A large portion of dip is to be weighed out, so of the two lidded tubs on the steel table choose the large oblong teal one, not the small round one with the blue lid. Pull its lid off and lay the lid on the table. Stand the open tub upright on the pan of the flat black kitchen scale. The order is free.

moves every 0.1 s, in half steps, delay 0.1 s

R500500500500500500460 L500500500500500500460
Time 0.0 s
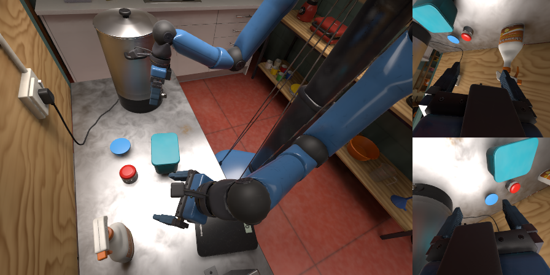C554 R464635391480595474516477404094e544610433 L487623290433570524475509404094e587608321

R510508493510500508460 L502510510498504501460
R527522481526500523460 L506526524498508501460
R542534468541498537500 L512540536496512502500
R553538461551494545460 L515548544495516502460
R554536458554486548460 L518556549496518502460
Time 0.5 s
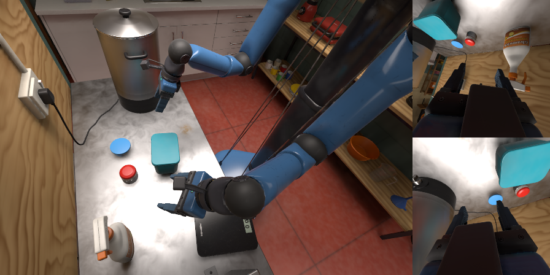C554 R470641386461592496519504402061e553613430 L489630296434570527468506405062e590610324

R552536459557478549470 L515560553496520502465
R546534462556472547500 L514564555496520502500
R544528461554468546500 L515564557496520500500
R541524460552466547500 L516564559496522500500
R541524460553462544500 L517562556496522502500
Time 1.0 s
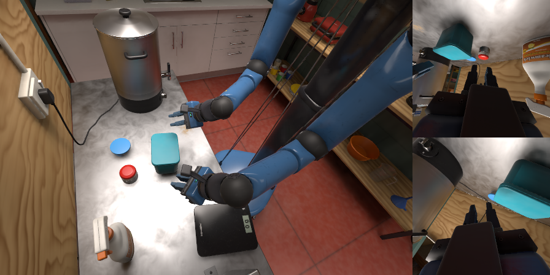C554 R484650374422558523525563426024e570617429 L493647311440571537450502413020e596614331

R542522457550458543500 L518562555498520501500
R543522454550456543500 L517562552497520499500
R539526454549456540500 L516558550497518499500
R533528452545456537500 L513550544498516501500
R525530458542460529500 L510540537500514500500
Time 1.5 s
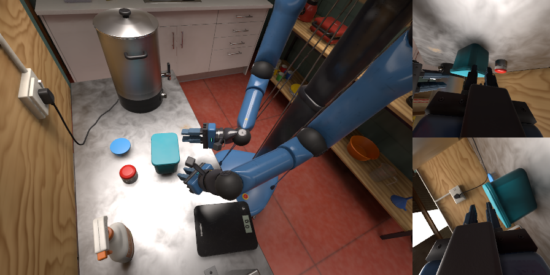C554 R495657361401514503512596475024e576618429 L498664326447572545435500424020e599616335

R516530467537468523500 L509534529500510500500
R503526477524480515500 L505524522500506500500
R492522486511492506500 L505516515
R490514493 L503510507
hold
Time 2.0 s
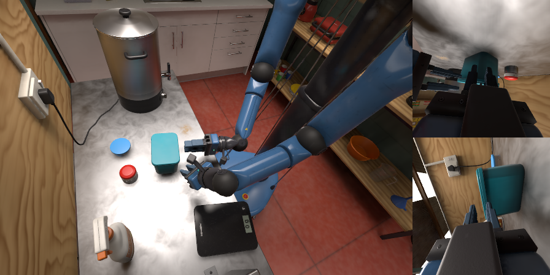C554 R497664354401500484500600500024e575616425 L500672332450572549430500429020e600616337

hold
hold
R501498502500498500500
R496500502 L496498502
R483500501 L481498506
R471498498 L467500510
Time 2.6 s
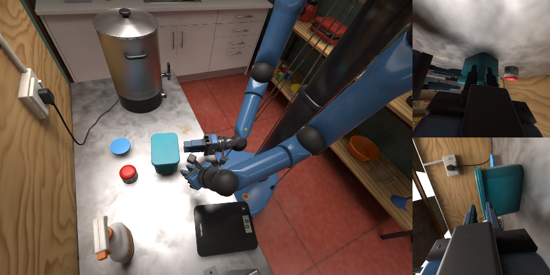C554 R497665354401500483500600500024e575616425 L499672333450572549430500429020e600616337

R472500497 L473500512
R479502496 L483500512
R486500498 L491500509
R493498499 L496498506
R498498501
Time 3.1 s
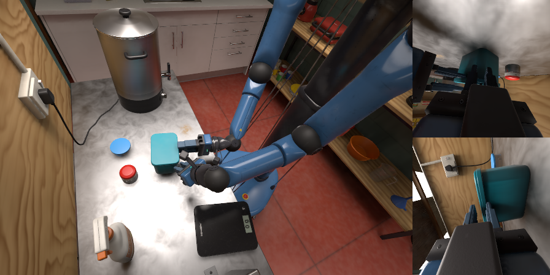C554 R490665354401500483500600500024e572615422 L493672335450572549430500429020e595614337

hold
L500500500
R500502500500500500476
hold
hold
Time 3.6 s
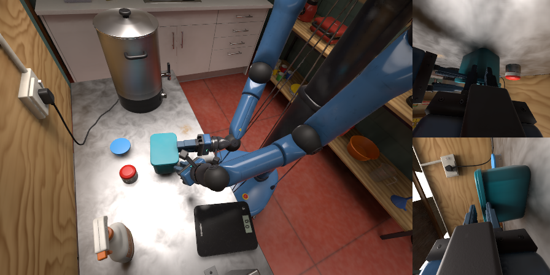C554 R490665354401500483500600500024e572615421 L493672336450572549430500429020e595614337

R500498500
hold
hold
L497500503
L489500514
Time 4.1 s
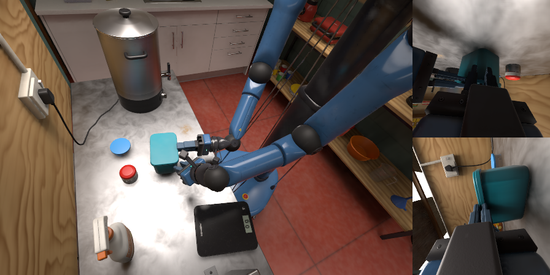C554 R490665354401500483500600500007e572615421 L493672336450572549430500429020e595614337

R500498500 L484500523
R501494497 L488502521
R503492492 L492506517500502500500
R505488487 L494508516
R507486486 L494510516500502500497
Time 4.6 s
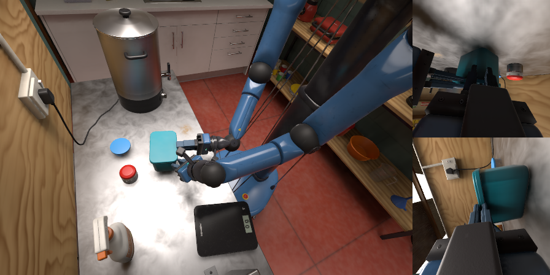C554 R489665355401501487500600502007e572615421 L490672339450572548430500428021e593614337

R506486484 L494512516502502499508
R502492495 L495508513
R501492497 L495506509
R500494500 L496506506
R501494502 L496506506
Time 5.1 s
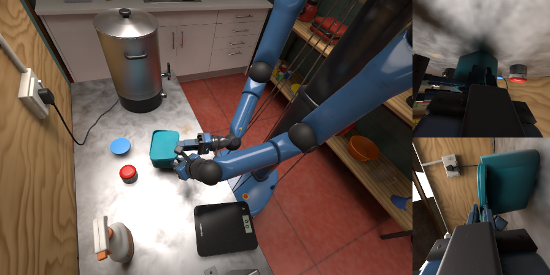C554 R490662353401500484500600500013e573616423 L489675342451572549430501429018e592613337

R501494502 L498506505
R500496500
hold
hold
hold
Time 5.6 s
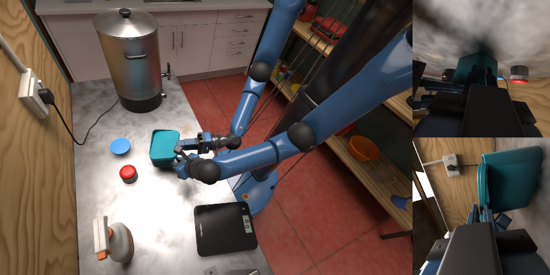C554 R490661354401500483500600500008e573616424 L488676343451572549430500429019e591613338

hold
hold
R500470509 L507500492498500501521
R499440522 L516498486
R498434554 L519498483493502503500
R494444584 L517496484486506508500
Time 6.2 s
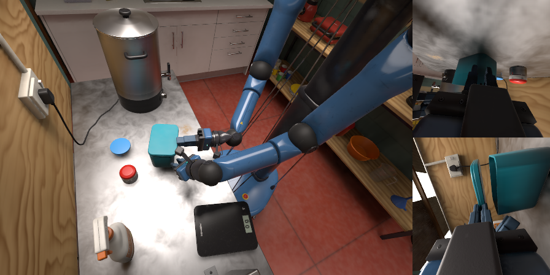C554 R489655356401501483501600500007e575618431 L490676341451572549430500429019e593614338

R490462603 L517494484483508510500
R490478610498502501500 L516492482480508509500
R493488595488504497500 L515490480478510510500
R493492571473506493500 L515486480477510512500
R495498546458510484500 L514482483477510512500
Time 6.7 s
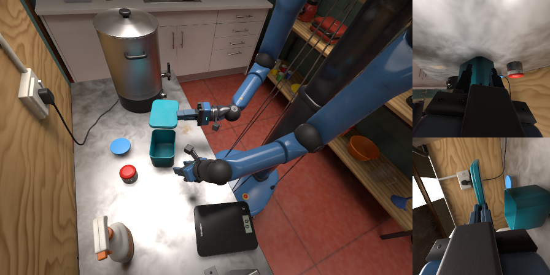C554 R487645382401501484502600496007e587620454 L495674336447575540425482436040e599616339

R497500528446512478500 L510478484479512512500
R500502520442514478500 L508476488479512512500
R500502520440516479500 L505476491476512511500
R498502521440518479500 L502474495476512511500
R498502521440518479500 L501474497478512510500
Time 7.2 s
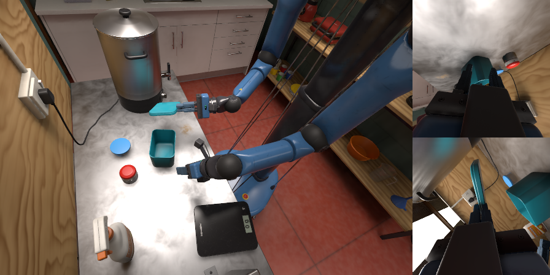C554 R486645390401514492516583447007e590619458 L497668332442576529422460451040e606618342

R498502521443518480500 L500474500478514510500
R500502520443520480500 L497474503478516510500
R500502520441520481500 L497476508479516507500
R500502520441522481500 L497478512479516507500
R499502518443524480500 L495482518479516507500
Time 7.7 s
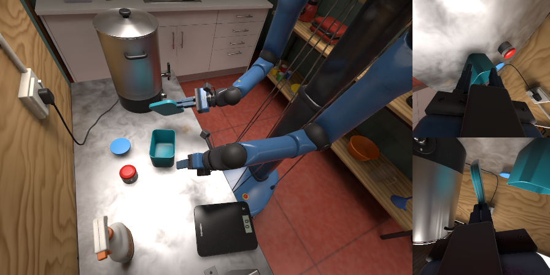C554 R486646396405530497514536408007e592619460 L497661332439576521421445472040e609619344

R499500518443524482500 L494484520480516505500
R501500517443524482500 L492486521480518505500
R501502517443526482500 L490488522480520505500
R501502517445528481500 L491492524480520505500
R502502519445528481500 L491494524479518503500
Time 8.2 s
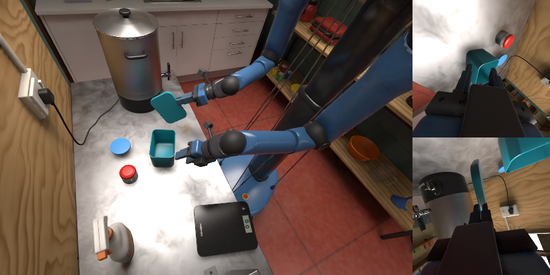C554 R486647401411546497493480402007e594618460 L495657338438577517422437498040e609619345

R501502517445530481500 L492496526479518503500
R499500518446530483500 L492496526481518502500
R499500518446532483500 L491496524481520502500
R501500517445532481500 L491498524479520503500
R500500515447532480500 L490498526479518503500
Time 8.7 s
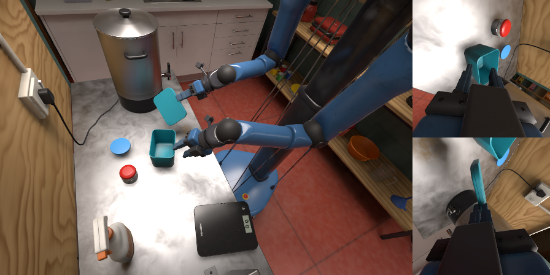C554 R486647406420559494460438432007e597618459 L493655344439578513426438525040e608618346

R500502515450532481500 L490498526480518500500
R500502515448534482500 L492498526480520500500
R502506514449534479500 L492498526481520502500
R502508514450534476500 L490498526481518502500
R501508513450536476500 L489498525478518501500
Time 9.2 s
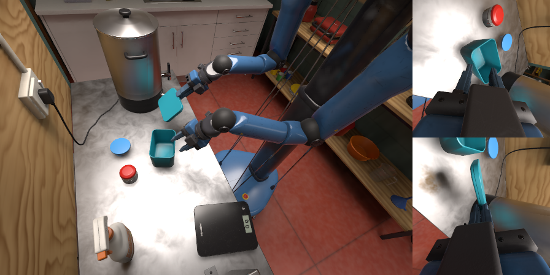C554 R487648410428568485433427486007e599618457 L490655352439579509434444549040e605618348

R500510511451536478500 L489498525478520501500
R500512511450534476500 L490498526481520502500
R502514510451534474500 L492498526481518502500
R502516505453536473500 L492498526480518500500
R502518504453536473500 L490498526480520500500
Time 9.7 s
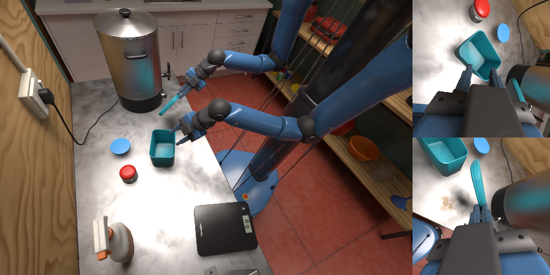C554 R487651413438574473424452542007e599618453 L487655359439579504446455571040e602617350

R503518503452534471500 L489498525478520501500
R503516501454532470500 L490498526478518501500
R503516501454532470500 L490498526480518500500
R503516501453534469500 L489500525480518500500
R502516499455532468500 L492500526480518500500
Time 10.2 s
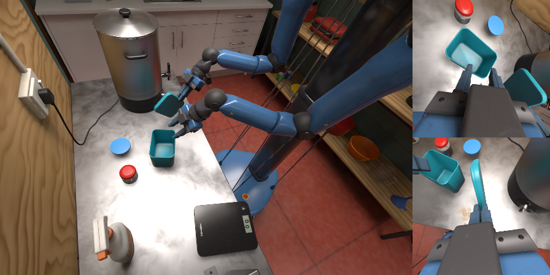C554 R487656414447574458438500578007e597619450 L484654366439580499460471587040e598616353

R501516497455532468500 L492500526480518500500
R503516497454532466500 L491500524480518500500
R503514497453530464500 L490504522481518497500
R501514497455528463500 L492506521481516497500
R501514497455528463500 L495506518484512498500
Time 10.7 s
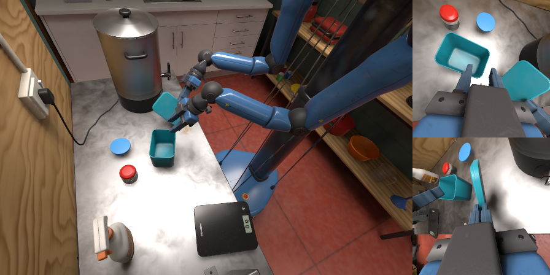C554 R488661413455567441473553580007e594619448 L482655373439579495477489597040e594615356

R503514497455528463500 L496506515486512498500
R503512497457526462500 L497506512488510497500
R501514497459524463500 L496506511490508498500
R501530497471516474500 L497510508493506499500
R501546497483508488500 L498512505
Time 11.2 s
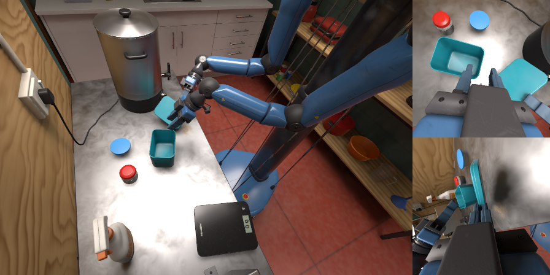C554 R488665413459553426516584552007e590619447 L480657377440580490487502599040e591613358

R500546500494504496500 L500512504
R500538500499502498515 L499510503500500500500
R500520500
L500502500
R503500501
